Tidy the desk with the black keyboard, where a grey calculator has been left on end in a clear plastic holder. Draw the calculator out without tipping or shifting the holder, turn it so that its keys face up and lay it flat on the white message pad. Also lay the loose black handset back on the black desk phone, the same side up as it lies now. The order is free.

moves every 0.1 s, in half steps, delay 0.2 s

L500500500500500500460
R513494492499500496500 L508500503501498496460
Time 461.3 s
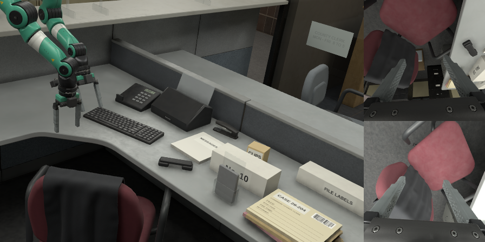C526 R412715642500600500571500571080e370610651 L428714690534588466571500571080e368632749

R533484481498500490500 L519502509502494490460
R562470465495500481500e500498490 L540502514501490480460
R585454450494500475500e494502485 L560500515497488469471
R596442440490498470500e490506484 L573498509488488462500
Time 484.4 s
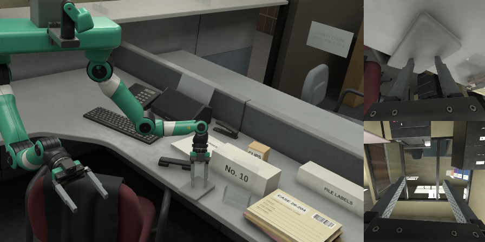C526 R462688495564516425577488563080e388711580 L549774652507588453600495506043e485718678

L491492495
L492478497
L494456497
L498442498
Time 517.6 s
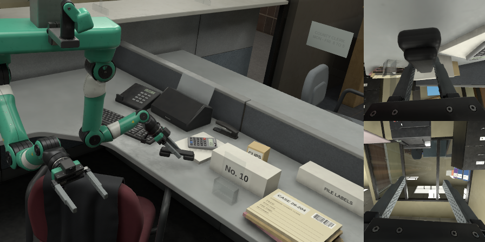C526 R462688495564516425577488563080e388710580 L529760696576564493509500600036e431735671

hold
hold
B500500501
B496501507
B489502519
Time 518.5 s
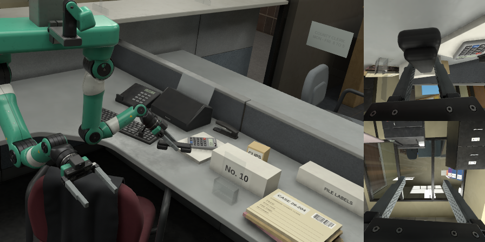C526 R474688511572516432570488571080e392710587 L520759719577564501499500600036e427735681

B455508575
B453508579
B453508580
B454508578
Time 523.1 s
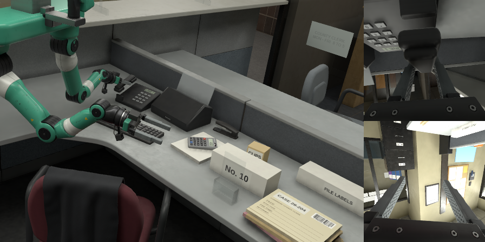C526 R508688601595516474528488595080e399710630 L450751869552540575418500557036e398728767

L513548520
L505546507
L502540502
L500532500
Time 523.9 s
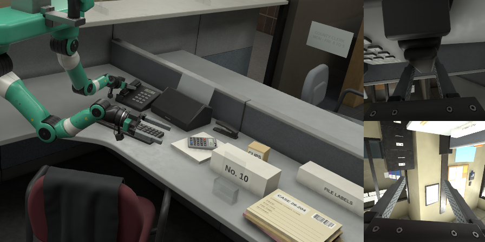C526 R508688601595516474528488595080e399710630 L455762875552540575418500557036e401724773

hold
L500500500500500500522
hold
hold
hold
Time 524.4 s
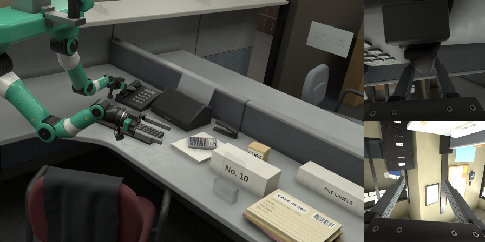C526 R508688601595516474528488595080e399710630 L454762876552540575418500557045e401724773

L498498498
L494484489
L484466475
L467446452
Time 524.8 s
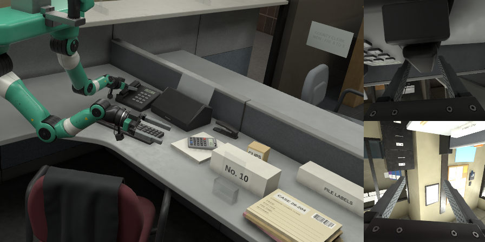C526 R508688601595516474528488595080e399711630 L454762875552540575418500557058e400725773

L452434430
L437432409
L429436398502500498500
L432448403
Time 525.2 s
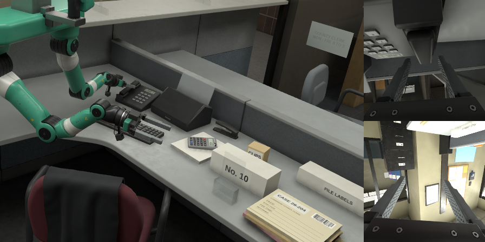C526 R508688601595516474528488595080e399711630 L449754868552540575418500557058e396730762

L444460417
L464476446
L482486471
L494494489500500500500
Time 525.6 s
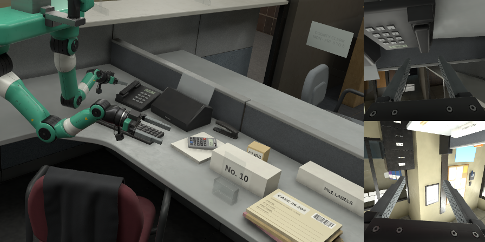C526 R508688601595516474528488595080e399711630 L439746853552539576418500557058e390734749

hold
L500500500
hold
hold
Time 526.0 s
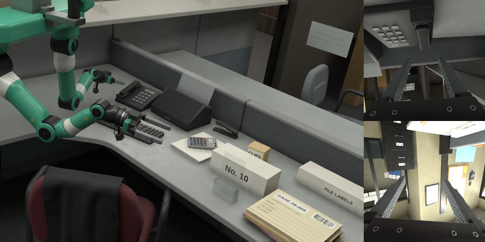C526 R508688601595516474528488595080e399711630 L438745851552540576418500557058e390735748

hold
hold
hold
hold
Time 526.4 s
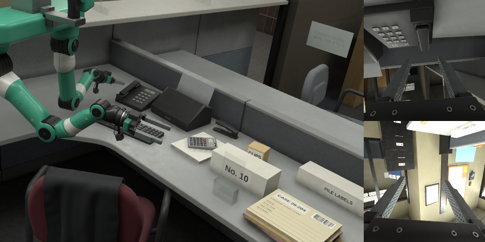C526 R508688601595516474528488595080e399710630 L438745851552540576418500557058e390735748

hold
hold
hold
hold
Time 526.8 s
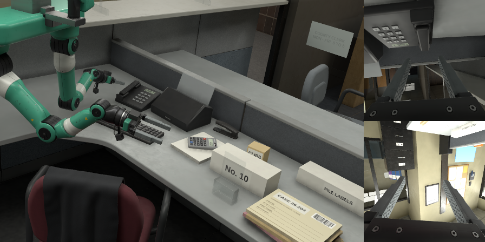C526 R508688601595516474528488595080e399710630 L438745851552539576418500557058e390735748

done
